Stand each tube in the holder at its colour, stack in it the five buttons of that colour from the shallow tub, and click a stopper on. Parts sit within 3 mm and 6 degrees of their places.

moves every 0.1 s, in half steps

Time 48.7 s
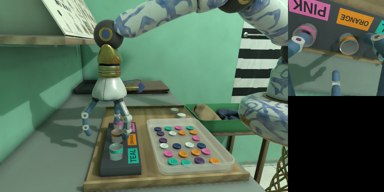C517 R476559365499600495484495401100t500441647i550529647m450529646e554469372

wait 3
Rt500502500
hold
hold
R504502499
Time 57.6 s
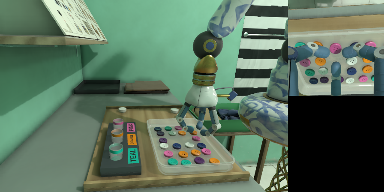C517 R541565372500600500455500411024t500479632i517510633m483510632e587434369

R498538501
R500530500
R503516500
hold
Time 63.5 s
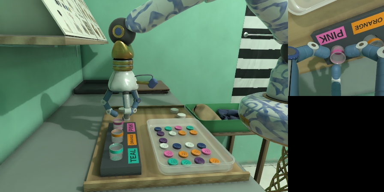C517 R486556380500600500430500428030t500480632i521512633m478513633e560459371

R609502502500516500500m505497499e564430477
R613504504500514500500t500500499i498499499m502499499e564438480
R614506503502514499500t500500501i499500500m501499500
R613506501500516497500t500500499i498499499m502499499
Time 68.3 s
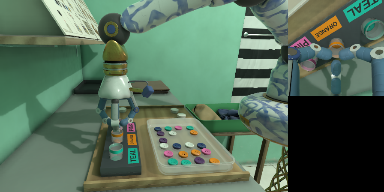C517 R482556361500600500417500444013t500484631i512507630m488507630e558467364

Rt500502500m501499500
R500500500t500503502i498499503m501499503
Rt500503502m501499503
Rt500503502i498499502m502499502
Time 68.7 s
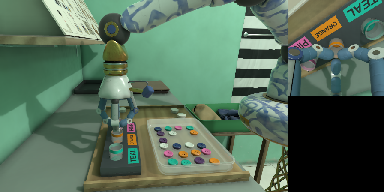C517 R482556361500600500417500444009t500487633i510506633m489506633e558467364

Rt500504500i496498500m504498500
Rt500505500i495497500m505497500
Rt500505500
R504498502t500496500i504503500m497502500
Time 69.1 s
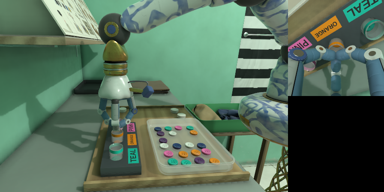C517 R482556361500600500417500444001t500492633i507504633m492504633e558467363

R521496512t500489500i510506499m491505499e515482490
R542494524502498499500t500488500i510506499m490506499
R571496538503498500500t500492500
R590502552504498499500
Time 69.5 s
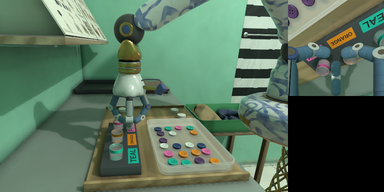C517 R492556368499600501418500443023t500480633i516510632m483510632e564459362

R602504558504498499500
R602504558504498499500
R602504558504498499500
R601504556506498498500e547450511
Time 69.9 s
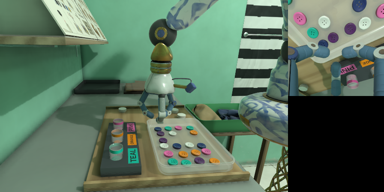C517 R511557378499600503418501442024t500479633i517510633m482510632e575445365

R601506556e545456512
R593512552504500499500
R563522537503500498500
R531530520503500498500
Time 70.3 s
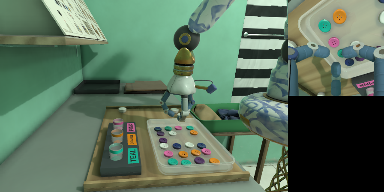C517 R529559389498600506419502442024t500479633i517510633m482510632e582437368

R510524508
hold
hold
hold
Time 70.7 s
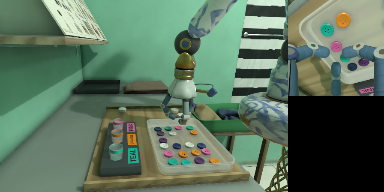C517 R530562390499600507419503442024t500479633i517510633m482510632e581438368

R500504500
R500518500
R500534500
R499538498
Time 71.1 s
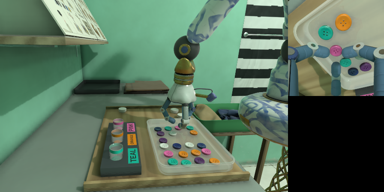C517 R530567390500600507419504442024t500479633i517510633m482510632e578440368

R500532500
R502518499
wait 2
Ri501500501
Rt500504500i499499501m502499500
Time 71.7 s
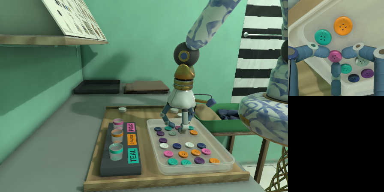C517 R530570389499600507419503442024t500479633i517510632m482510632e576442368

Rt500506500i497498501m504498500
Ri496498501
Rt500499499i499499500m499500500
Rt500501498i498498498m503498498
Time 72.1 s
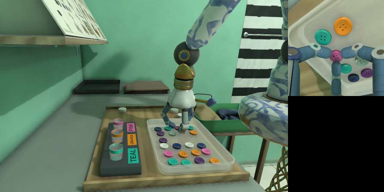C517 R530570389499600507419503442020t500483634i515509633m484510633e576442368

Rt500503497i496497496m505496496
Ri496498497
R500494500i497499498
R500482500m504497498
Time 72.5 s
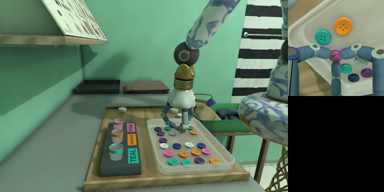C517 R530570389499600507419503442019t500482632i514508632m484509632e576442368

R500464500500498500500
R497450502500496500500
R482442498500490500500
R459442494499486498500
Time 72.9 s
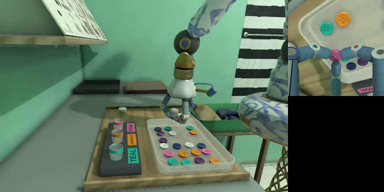C517 R529561389499600506421503439019t500482632i514508632m484509632e581437369

R432458487497482500500e486512498
R410480483496480498500
R397492479496478498500
R394496482497476500500
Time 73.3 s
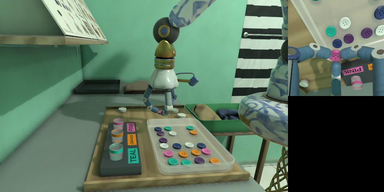C517 R512555386500600504430503428019t500483632i514508632m484509632e575443369

R397496482496476501500
R396496480496478501500
R397494482496478501500
R402498483496480501500e444570515
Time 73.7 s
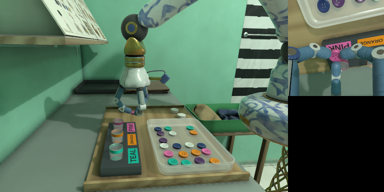C517 R490553382501600502443502418019t500483632i514508632m484509632e562455372

R430508488496486501500
R460520492497490502500
R482516495
hold
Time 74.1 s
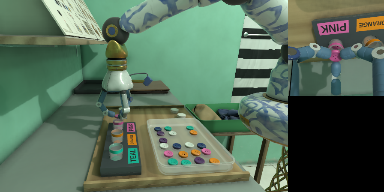C517 R480556380501600500450500414019t500483632i514508632m484509632e555464373

hold
hold
R501510502
R503518500
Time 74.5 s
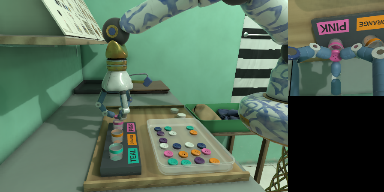C517 R480557380500600500450500414019t500483632i514508632m484509632e555464373

R503514500t500503499m504496497
hold
hold
R500500500
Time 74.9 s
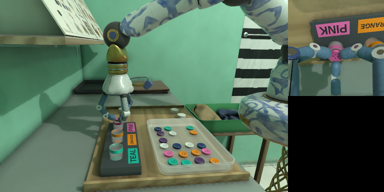C517 R480559380500600500450500414019t500482633i514508632m484509632e555465373

Rt500500499i502501499m498501499
Rt500500499
Rt500500501i503502502m497502502
Rt500500501i503502502m497502502
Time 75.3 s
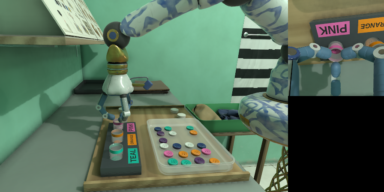C517 R480559380500600500450500414021t500483632i515509631m483509631e555465373

Ri503502502m497502502
Ri503502502m497502502
Ri503502502m497502502
Ri504502502m497502502
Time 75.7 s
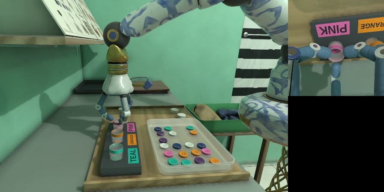C517 R480559380500600500450500414027t500483633i519511634m479512634e555465373

Rm497502502
Ri504502502m497502502
Ri504502502m497502502
Rm497502502
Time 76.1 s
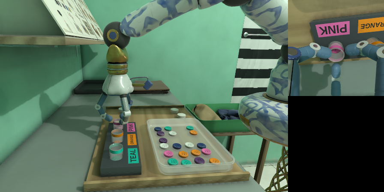C517 R480559380500600500450500414031t500483633i523513635m476514636e555465373

Ri503502501m497502501
R502498499t500497499i497498496m496502497
R513488494500496500500m502499495
R529480482500492500500i496497497m506497496
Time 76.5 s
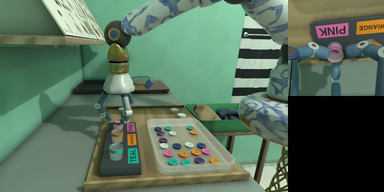C517 R482557379500600500451500413034t500480632i522513633m474515634e556464373

R558486464500484500500t500499500i495497499m508496498
R584498449500478500500
R598502441500476500500m505497499
R598502441502476499500t500500499i498499498m502498498
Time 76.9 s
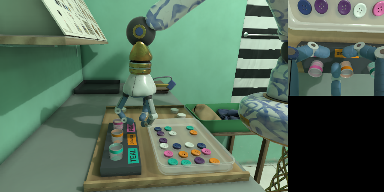C517 R496557370499600500463499407027t500480632i518510633m480512633e566452368

R598504441500476497500t500500501i499500500m502499500e560454470
R597506439500476497500t500500499i497499499m502499499
R597506439499476498500t500502499i495497498m504498498
R592508443500476500500t500500501i500500501m501500500
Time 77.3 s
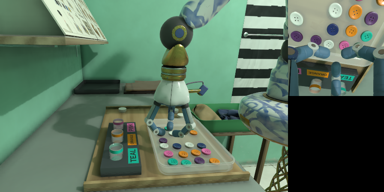C517 R519558356499600500482499402021t500481631i515509631m484510631e579442363

R564520462502482499500t500500501i502501501
R534530479500488497500t500499501
R511524492m499500501
hold
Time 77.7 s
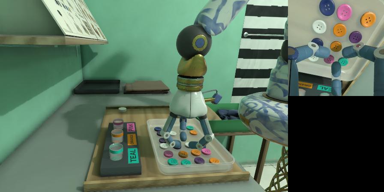C517 R526563352500600500489500401024t500480633i517510633m483510632e582441361

hold
hold
hold
hold
R501520502
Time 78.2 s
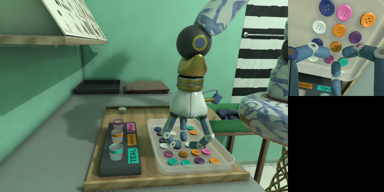C517 R526562352500600500489500401024t500480633i518510633m483510633e582441361

R501536502
R501540502
R500530500
R501518502
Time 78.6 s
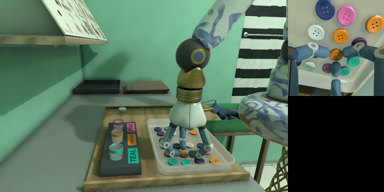C517 R526570352500600500489500401024t500480633i518510633m483510633e578445360

hold
hold
hold
hold
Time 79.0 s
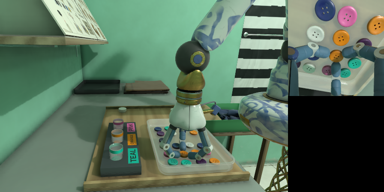C517 R526570352500600500489500401024t500480633i517510632m483510633e578445360

Rt500505500i496498500m504498500
hold
Rt500505500i496498500m504497500
Rt500500499i499499499m502499499
Rt500502497i496497496m505497496
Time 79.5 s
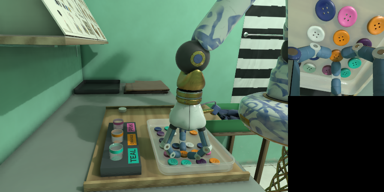C517 R526570352500600500489500401020t500483633i516510633m484509634e578445360

hold
R500496500i496498497m504498497
R500488500m503498498
R499470498e519488499
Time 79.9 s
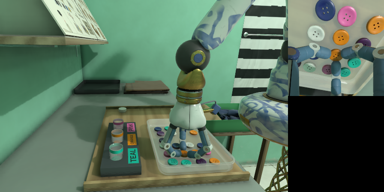C517 R526569352500600500489500401019t500482632i515509632m485509632e578445360

R497450500
R485440503500502500500
R461438510500504500500
R433452516500506500500
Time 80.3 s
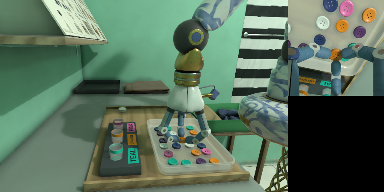C517 R523558353500600500488500401019t500482632i515509632m485508632e582441362

R406474520500506500500
R391490523500506500500
R388494525500506500500e435560504
R391494525501508502500
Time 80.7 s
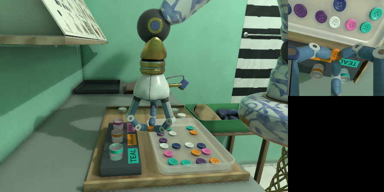C517 R502554357501600500483500401019t500482632i515509632m485508632e571450364

R391496523501508502500
R409502520
R440514515500502503500t500503499i497497498
R470518506500502503500
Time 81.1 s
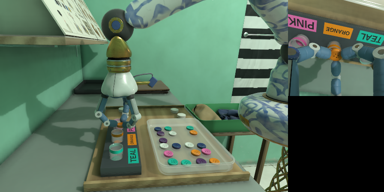C517 R483555361501600501480501402019t500482632i515509632m485508632e559463367

R487512502
hold
R500500500498500501500
hold
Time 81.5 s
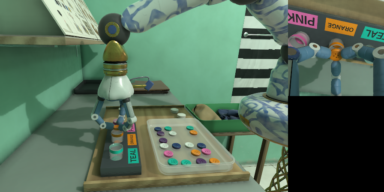C517 R482556361500600500479500402019t500482632i516509632m485508632e558465367

hold
R500508500
R500516500
R500514500
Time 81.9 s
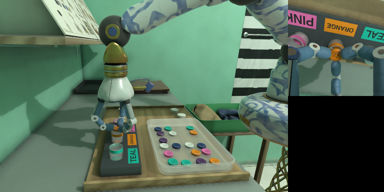C517 R482558361500600500479500402019t500482632i516509632m485508632e557466367

hold
R500500500
hold
Rt501500500i502501499m498501499
hold
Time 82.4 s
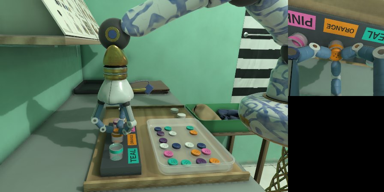C517 R482559361500600500479500402019t500482632i516509632m485508632e557466367

Ri503502502m497502502
Ri503502502m497502502
Ri503502502m497502502
Ri503502502m497502502
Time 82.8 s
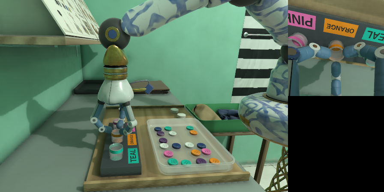C517 R482559361500600500479500402023t500482632i518511633m483510633e557466367

Ri503502502m497502502
Ri503502502m497502502
Ri503502502m496502502
Ri504502502
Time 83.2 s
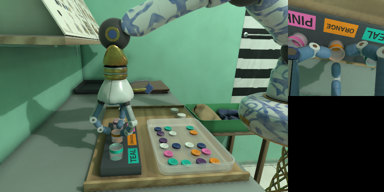C517 R482559361500600500479500402030t500482632i523513635m478513635e557466367

Rm496502502
Ri503502501m496502501
Ri502501501m497502501
R503498500t500498500i504502497m503498496
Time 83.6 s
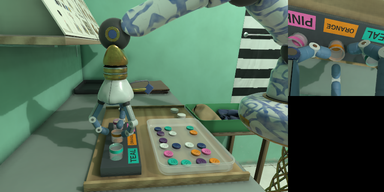C517 R482559361500600500479500402035t500482632i526515637m474515637e557466367

R514488500i498499496
R534480496500502500500i494497496m505497496
R566484490500504500500i492496498m505497498
R597496485500506500500i495497499e562430473
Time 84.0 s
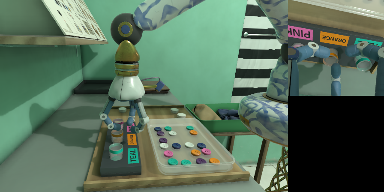C517 R489556360499600500478500403030t500480632i522513633m479512633e562459366

R612504482500506500500i496497500m503498500
R615504483502506499500t500500499i498499499m502499499
R616504484500506497500t500499500i499499500m501500500
R615504483500506497500t500500499i498499499m502499499
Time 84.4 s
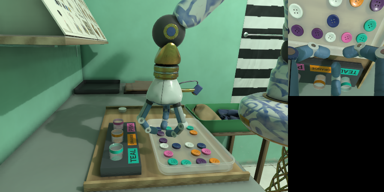C517 R515557357499600500473499404025t500480632i518511632m482510632e577444362

R615506483500506497500t500502499i496498498m504498498e565456491
R606510484500506497500t500501500i499500500m501500500
R575520489t500500501i500500501m499501501
R538528495502502499500m498501502
